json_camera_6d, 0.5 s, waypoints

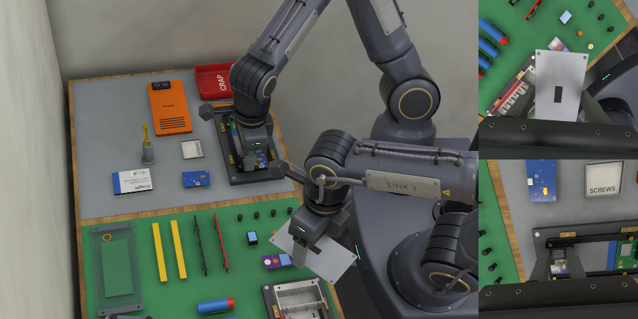R 17 -1 1394, -4 67 74, -21 -73 65, 27. L 128 148 1149, -4 66 75, 64 -55 53, 75. Base. Camera 1069, 4 -67 -74
{"right": {"position": [0.017, -0.001, 1.394], "rotation": [-0.978, 0.127, -0.167, -0.206, -0.734, 0.647], "gripper": 0.027}, "left": {"position": [0.128, 0.148, 1.149], "rotation": [-0.766, -0.501, 0.403, 0.642, -0.555, 0.530], "gripper": 0.075}, "base": [0.000, 0.000, 0.000]}

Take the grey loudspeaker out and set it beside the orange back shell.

{"right": {"position": [0.010, -0.031, 1.376], "rotation": [-0.978, 0.127, -0.167, -0.206, -0.734, 0.647], "gripper": 0.019}, "left": {"position": [0.127, 0.148, 1.149], "rotation": [-0.766, -0.501, 0.403, 0.642, -0.555, 0.529], "gripper": 0.065}, "base": [0.000, 0.000, 0.000]}
